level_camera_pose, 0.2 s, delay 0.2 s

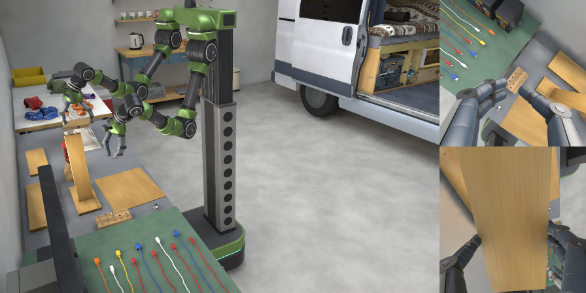R -672 604 1547, 10 98 -19, 96 -5 27, 103, tips 0 -59 146, 12 60 147, -12 60 147. L -460 667 1330, -20 94 -29, -88 -5 48, 18, tips 0 18 145, 12 -17 147, -12 -17 147. Base. Camera 1045, 0 43 90, 100 1 0
R332651637510598481596495527103t500500500i500500500m500500500 L385667583480594471412495548018t500500500i500500500m500500500 B500500500

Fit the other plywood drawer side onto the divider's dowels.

R323653635501600499587500550088t500553492i500454496m500455497
